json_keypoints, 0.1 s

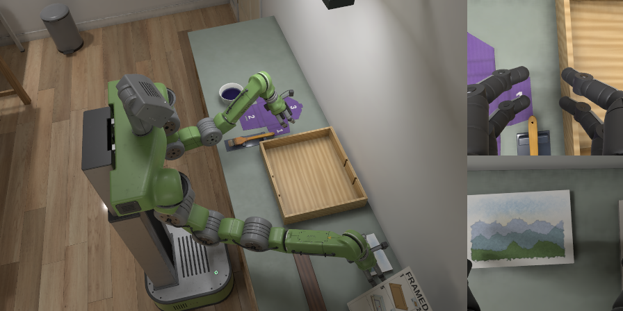R 718 -441 41, 47 1 -88, 3 -100 0, 126, tips 18 -93 134, 18 93 134, -18 93 134, -18 -91 135. L 603 231 123, 46 -11 -88, -7 -99 9, 34, tips 18 25 147, 18 -25 147, -18 -25 147, -18 25 146. Base. Camera 214 -871 1429, 7 59 -80, 98 -21 -7
{"right": {"points": [661.6, -441.8, 147.5, 715.6, -367.6, 41.2, 719.6, -513.6, 41.7], "thumb": [18.4, -92.7, 134.3], "index": [18.4, 92.6, 134.3], "middle": [-18.4, 92.6, 134.3], "ring": [-18.4, -91.1, 135.0]}, "left": {"points": [547.6, 244.0, 228.8, 601.1, 204.2, 125.4, 604.9, 257.7, 120.8], "thumb": [18.4, 24.7, 146.6], "index": [18.4, -25.1, 146.5], "middle": [-18.4, -25.1, 146.5], "ring": [-18.4, 24.8, 146.4]}, "base": [0.0, 0.0, 0.000]}

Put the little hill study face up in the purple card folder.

{"right": {"points": [678.1, -422.3, 150.9, 730.2, -347.7, 43.9, 736.1, -493.7, 44.8], "thumb": [18.4, -92.0, 134.0], "index": [18.4, 92.7, 134.2], "middle": [-18.4, 92.7, 134.2], "ring": [-18.4, -91.9, 134.2]}, "left": {"points": [547.6, 244.1, 228.6, 601.1, 204.0, 125.3, 605.0, 257.9, 120.6], "thumb": [18.4, 24.9, 146.6], "index": [18.4, -25.4, 146.6], "middle": [-18.4, -25.4, 146.6], "ring": [-18.4, 25.4, 146.6]}, "base": [0.1, 0.0, 0.000]}
